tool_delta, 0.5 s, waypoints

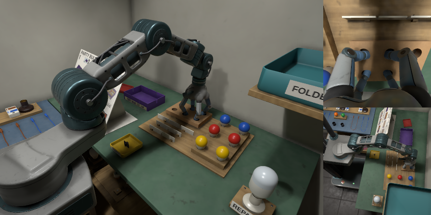R 170 496 779, 0 100 0, -6 0 100, 53, tips 0 -36 157, 36 0 157, 0 36 157, -36 0 157. Base. Camera 533, 1 51 86, 100 -3 0

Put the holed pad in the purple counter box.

R508507429498500500485t500513495i478500491m500477491r522500492 B500500500
